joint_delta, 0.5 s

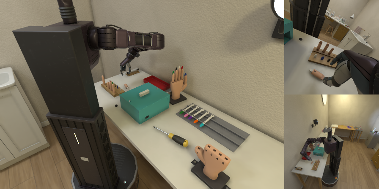R joints 72 46 -97 95 116 -70 -78, 377 -128 109, -16 -9 -98, -49 87 0, 26, tips 12 13 104, 13 65 106, 6 37 62, -8 34 55, -18 33 50. Torso joints 736. Base. Camera -662 -486 644, 81 19 -56, 20 -98 -4

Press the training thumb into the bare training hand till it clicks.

R484414423389536485464498t501501500i499498499m500500500r500500500l500500500 B500500500
